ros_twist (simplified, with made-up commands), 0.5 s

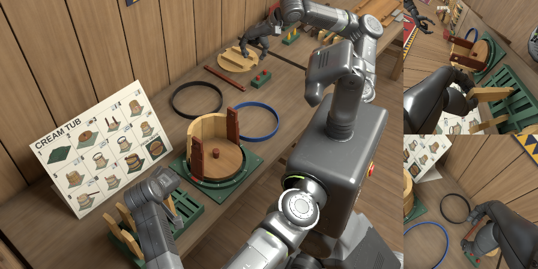R 400 -330 303, 0 0 -100, 99 16 0, 40, tips 15 20 124, 24 74 126, 6 74 125, -10 40 66, -22 39 59. L 386 257 204, 40 -7 -91, 12 99 -3, 9, tips 15 -35 124, 23 -60 125, 6 -59 125, -9 -40 59, -21 -40 53. Base. Camera -66 707 1146, 38 -55 -74, -85 -53 -4

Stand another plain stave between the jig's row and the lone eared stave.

right_twist: {linear: {x: 0.000, y: 0.000, z: 0.000}, angular: {x: 0.00, y: 0.00, z: 0.00}}
right_gripper: {position: 0.040}
right_thumb: {thumb_x: 0.000, thumb_y: 0.000, thumb_z: 0.000}
right_index: {index_x: 0.000, index_y: 0.000, index_z: 0.000}
right_middle: {middle_x: 0.000, middle_y: 0.000, middle_z: 0.000}
right_ring: {ring_x: 0.000, ring_y: 0.000, ring_z: 0.000}
right_little: {little_x: 0.000, little_y: 0.000, little_z: 0.000}
left_twist: {linear: {x: 0.033, y: -0.094, z: 0.015}, angular: {x: -0.01, y: 0.00, z: 1.05}}
left_gripper: {position: 0.000}
left_thumb: {thumb_x: 0.000, thumb_y: 0.004, thumb_z: 0.002}
left_index: {index_x: 0.001, index_y: -0.002, index_z: 0.002}
left_middle: {middle_x: 0.000, middle_y: 0.000, middle_z: 0.000}
left_ring: {ring_x: -0.002, ring_y: -0.002, ring_z: -0.002}
left_little: {little_x: -0.001, little_y: -0.002, little_z: -0.002}
cmd_vel: {linear: {x: 0.000, y: 0.000}, angular: {z: 0.000}}
